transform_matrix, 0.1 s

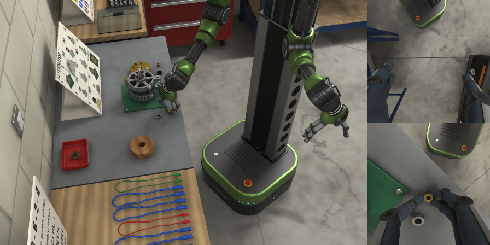R 431 -176 18, -2 5 -100, -31 95 5, 10, tips 0 -17 145, 12 12 146, -12 9 147. L 198 481 256, 0 0 -100, -81 59 0, 126, tips 0 75 145, 12 -74 147, -12 -74 147. Base. Camera 1175 893 1439, -40 -52 -76, -77 63 -3
right matrix: -0.949 -0.314 -0.020 0.431 -0.315 0.948 0.047 -0.176 0.004 0.051 -0.999 0.018; gripper: 0.010; thumb: 0.000 -0.017 0.145; index: 0.012 0.012 0.146; middle: -0.012 0.009 0.147
left matrix: -0.589 -0.808 0.001 0.198 -0.808 0.589 -0.002 0.481 0.001 -0.002 -1.000 0.256; gripper: 0.126; thumb: 0.000 0.075 0.145; index: 0.012 -0.074 0.147; middle: -0.012 -0.074 0.147
base: 0.000 0.000 0.000

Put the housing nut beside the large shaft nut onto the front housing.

right matrix: -0.949 -0.314 -0.020 0.431 -0.315 0.948 0.047 -0.176 0.004 0.051 -0.999 0.019; gripper: 0.000; thumb: 0.000 -0.006 0.141; index: 0.012 0.001 0.143; middle: -0.012 0.001 0.143
left matrix: -0.589 -0.808 0.001 0.198 -0.808 0.589 -0.001 0.481 0.001 -0.001 -1.000 0.256
